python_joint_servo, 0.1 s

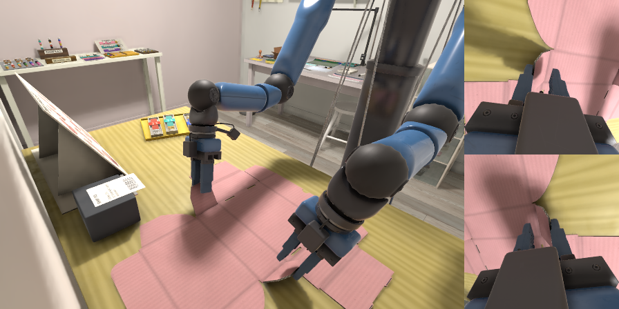R joints -2 28 77 14 -88 10, 659 -140 62, 28 25 -93, -6 -96 -28, 30. L joints 0 33 69 17 -88 0, 678 148 62, 24 -29 -93, -6 -96 28, 30. Torso joints 659. Base. Camera 972 285 467, -60 -61 -51, -72 70 2
right.servo_j([-0.038, 0.488, 1.350, 0.245, -1.539, 0.170])
right.gripper.move(0.030)
left.servo_j([-0.006, 0.572, 1.210, 0.289, -1.529, 0.005])
left.gripper.move(0.030)
torso.move(0.659)
base.move(0.000, 0.000, 0.000)

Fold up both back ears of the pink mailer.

right.servo_j([-0.096, 0.504, 1.370, 0.212, -1.566, 0.230])
left.servo_j([-0.106, 0.573, 1.252, 0.123, -1.555, 0.076])
